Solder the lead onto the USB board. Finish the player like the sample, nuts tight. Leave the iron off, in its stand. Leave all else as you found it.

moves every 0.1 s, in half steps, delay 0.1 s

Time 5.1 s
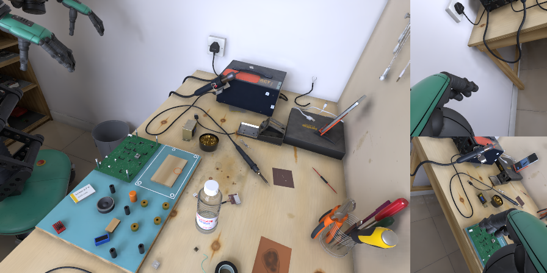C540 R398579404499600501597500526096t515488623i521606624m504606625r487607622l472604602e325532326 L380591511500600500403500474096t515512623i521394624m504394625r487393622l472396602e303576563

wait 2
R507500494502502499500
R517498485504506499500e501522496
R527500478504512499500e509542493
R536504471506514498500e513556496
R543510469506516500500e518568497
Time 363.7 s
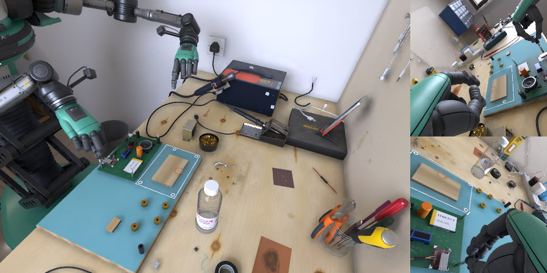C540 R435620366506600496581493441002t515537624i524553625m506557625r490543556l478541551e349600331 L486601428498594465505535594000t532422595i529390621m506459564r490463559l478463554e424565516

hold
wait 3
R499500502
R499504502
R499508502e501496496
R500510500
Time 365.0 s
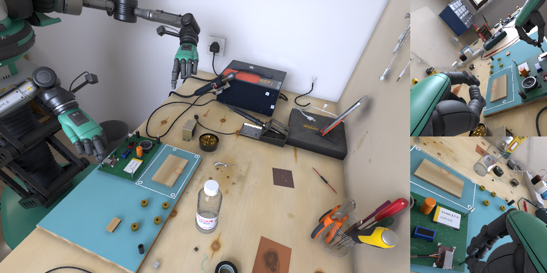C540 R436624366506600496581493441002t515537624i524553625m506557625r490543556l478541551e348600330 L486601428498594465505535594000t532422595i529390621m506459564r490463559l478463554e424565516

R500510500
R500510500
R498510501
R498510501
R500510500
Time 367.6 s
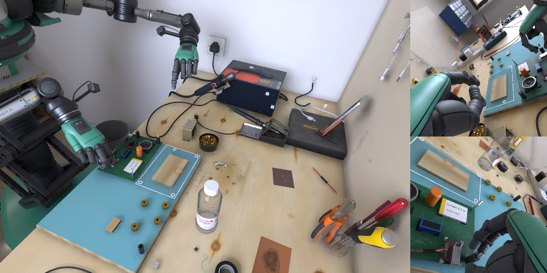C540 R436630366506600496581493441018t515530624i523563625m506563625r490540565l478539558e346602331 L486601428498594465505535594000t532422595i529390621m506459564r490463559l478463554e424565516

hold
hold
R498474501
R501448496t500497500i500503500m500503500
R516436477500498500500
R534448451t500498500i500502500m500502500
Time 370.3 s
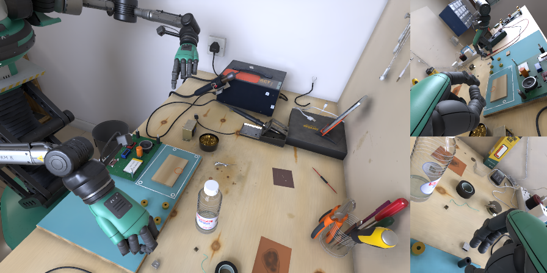C540 R476628308506600496586493449023t515528624i523566625m507566625r490540566l478539559e367583330 L486601428498594465505535594000t532422595i529390621m506459564r490463559l478463554e424565516

R499526498
R500516500
R500506500
hold
hold
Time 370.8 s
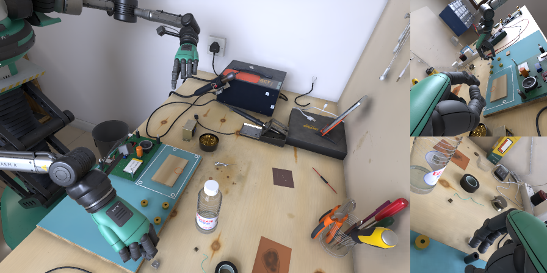C540 R476632308506600496586493449023t515528624i523566625m507566625r490540566l478539559e367584330 L486601428498594465505535594000t532422595i529390621m506459564r490463559l478463554e424565516

Rt500503500i500497500m500497500
Rt500506500i500495500m500495500
Ri500495500m500495500
Rt500505500i500495500m500495500
Rt500504500i500495500m500495500
Rt500504500i500495500m500495500
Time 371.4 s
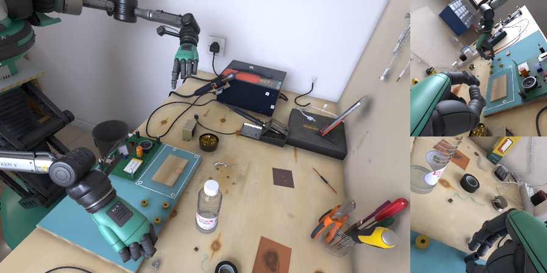C540 R476632308506600496586493449010t515534624i524559626m507559625r490540566l478539559e367584330 L486601428498594465505535594000t532422595i529390621m506459564r490463559l478463554e424565516

Rt500505500i500494500m500495500
Rt500500499i500494500m500495500
Rt500503499i500498499m500499499
Rt501508497i499498498m499498498r500500498l501500499
Rt501512497i499498498m499498498r500500497l501500497
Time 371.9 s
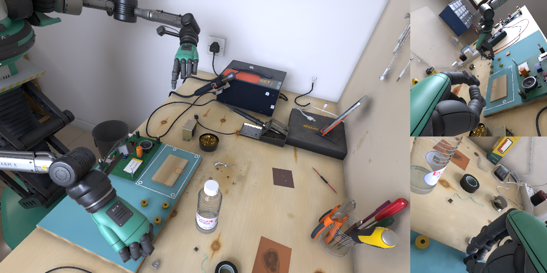C540 R476632308506600496586493449005t515535625i524554626m507555625r490540566l478539559e367584330 L486601428498594465505535594000t532422595i529390621m506459564r490463559l478463554e424565516

Rt501510497m500497498
Ri499496498m500496498r500500497l501500497
Rt501507498i499495498r500500497
Rl500501498
R500494500r500500497l500500498
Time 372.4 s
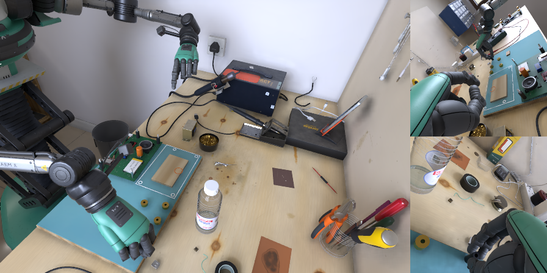C540 R476632308506600496586493449003t515538624i524555625m506556625r490540561l479539555e367584330 L486601428498594465505535594000t532422595i529390621m506459564r490463559l478463554e424565516

R500474500
R499448504i499496499r500501497l500501498
R492430523
R485428544500498500500
R476450569500494500500r500501499l500501499
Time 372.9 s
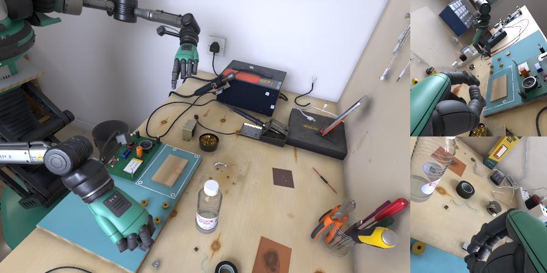C540 R475622311506600496586493449003t515538624i524555625m506556625r490541557l479540552e365582328 L486601428498594465505535594000t532422595i529390621m506459564r490463559l478463554e424565516

R471478589501492502500
R468498600501492502500
R468502602501494502500r499501499e482522501
R466504603501494502500
R466502603501492502500
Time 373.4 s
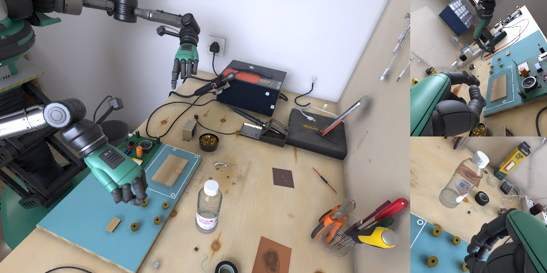C540 R467617333506600496588493454003t515538624i524555625m506556625r490542556l478541551e360588327 L486601428498594465505535594000t532422595i529390621m506459564r490463559l478463554e424566516

R468502602500492500500
R469502598500492500500
R476512577
R485518550502496501500
R492516523
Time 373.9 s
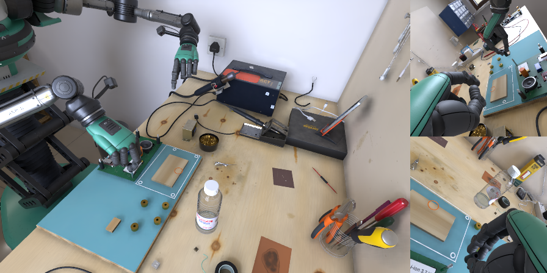C540 R460619356507600496591492459003t515538624i524555625m506556625r490543556l478541551e359593331 L486601428498594465505535594000t532422595i529390621m506459564r490463559l478463554e424565516

hold
hold
hold
R501500502
R499502502
R499502502
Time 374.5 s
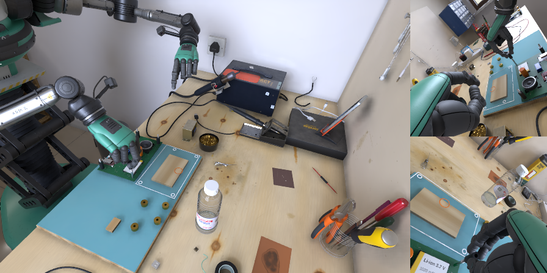C540 R459620358506600497591493460003t515538624i524555625m506556625r490543556l478541551e359594331 L486601428498594465505535594000t532422595i529390621m506459564r490463559l478463554e424565516

hold
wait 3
R501502502
R501506502
R500510500
R500510500
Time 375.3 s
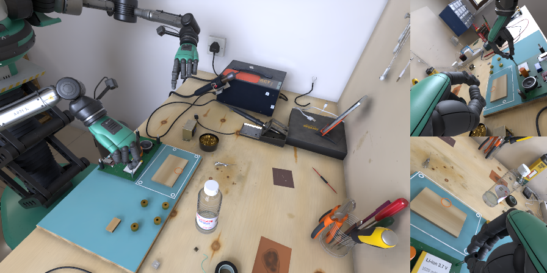C540 R459621359506600497591493460003t515538624i524555625m506556625r490543556l478541551e358594332 L486601428498594465505535594000t532422595i529390621m506459564r490463559l478463554e424565516

R500510500
R500510500i498495498
R500510500
R500510500
R498510501
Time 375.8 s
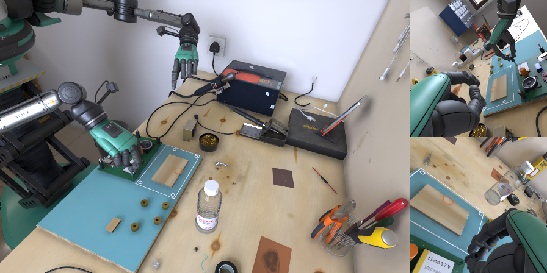C540 R459624358506600497591493460003t515537624i523555625m506555625r490543556l478541551e358595332 L486601428498594465505535594000t532422595i529390621m506459564r490463559l478463554e424565516

R498512501
R500510500
R500510500
R500510500
R500510500
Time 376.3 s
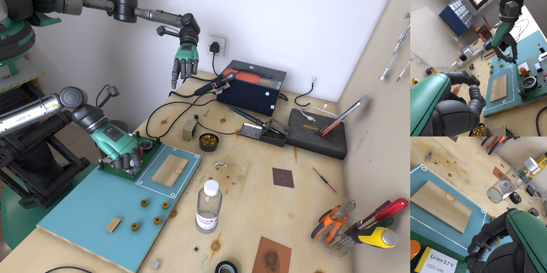C540 R459627358506600497591493460003t515537624i523555625m506555625r490543556l478541551e357596332 L486601428498594465505535594000t532422595i529390621m506459564r490463559l478463554e424565516

R498510501
R498510501
R500510500
R500510500e499496498
R500508500
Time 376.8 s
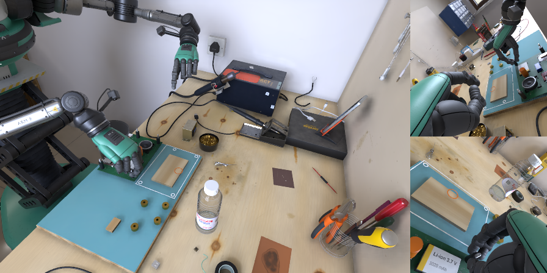C540 R459630358506600497591493460003t515537624i523555625m506555625r490543556l478541551e357596333 L486601428498594465505535594000t532422595i529390621m506459564r490463559l478463554e424565516

hold
hold
hold
Rt500506498i500496499m500498499
Rt500502500i500499500m500499500
Rt500499500i500501500m500501500
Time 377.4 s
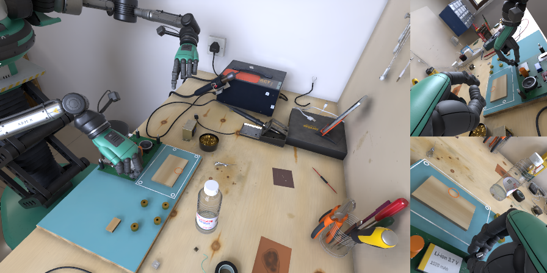C540 R459630358506600497591493460003t515537624i524555625m506556625r490543556l478541551e357596332 L486601428498594465505535594000t532422595i529390621m506459564r490463559l478463554e424565516

Rt500499500i499501500m500501500
Rt500498500i499502500m500502500
Rt500498500i500503500m500502500
Rt500495500i500506500m500506500r500499501l500499501
Rr500499504l501498503
